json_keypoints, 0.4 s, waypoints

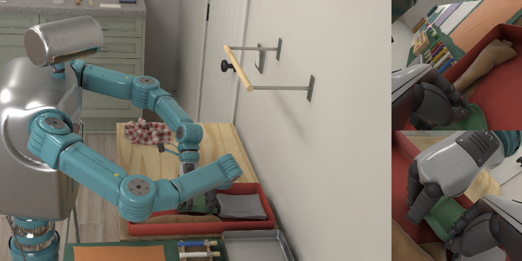R 563 -213 39, 0 0 -100, 0 100 0, 0, tips 14 37 125, 20 52 125, 4 50 125. L 482 -212 40, 0 0 -100, 1 100 0, 0, tips 14 -36 125, 24 -47 125, 4 -51 126. Base. Camera 238 -1571 1019, 17 87 -46, 99 -15 8
{"right": {"points": [563.0, -213.0, 159.2, 563.2, -223.5, 39.2, 563.2, -203.5, 39.2], "thumb": [14.4, 36.8, 124.6], "index": [19.8, 52.4, 125.5], "middle": [4.0, 50.4, 125.5]}, "left": {"points": [482.3, -211.9, 160.1, 482.4, -202.4, 40.1, 482.1, -222.4, 40.2], "thumb": [14.1, -35.6, 124.9], "index": [24.0, -46.9, 124.5], "middle": [3.6, -50.9, 125.6]}, "base": [0.0, 0.0, 0.000]}

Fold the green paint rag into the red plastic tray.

{"right": {"points": [564.2, -217.9, 154.6, 564.6, -228.4, 34.7, 564.7, -208.4, 34.6], "thumb": [17.7, 58.4, 115.7], "index": [19.6, 38.6, 119.4], "middle": [4.6, 43.5, 121.7]}, "left": {"points": [481.7, -217.0, 153.5, 481.8, -207.5, 33.4, 481.5, -227.6, 33.5], "thumb": [17.5, -59.7, 116.1], "index": [19.1, -35.5, 119.3], "middle": [4.9, -43.1, 121.2]}, "base": [0.0, 0.1, 0.000]}
